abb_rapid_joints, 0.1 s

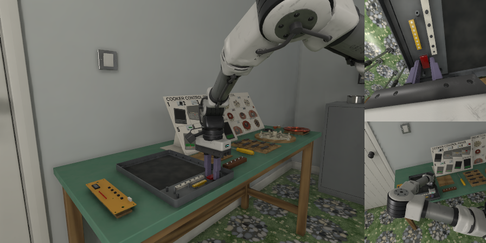R joints -48 108 115 116 84 60 -126, 672 -25 22, 0 1 -100, 89 -45 0, 24. Torso joints 606. Base. Camera 529 595 299, 36 -92 -16, -93 -37 -2
MoveAbsJ [-47.9,107.9,115.3,116.4,84.3,60.3,-126.3], vmax, fine, tool0;
g_MoveTo 24.3;
Set_torso [605.9];
Set_base [0.0,0.0,0.0];

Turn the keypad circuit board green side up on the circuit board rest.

MoveAbsJ [-48.5,109.1,113.9,116.9,82.7,61.0,-125.7], vmax, fine, tool0;
g_MoveTo 32.3;
Set_base [-0.1,0.2,0.0];
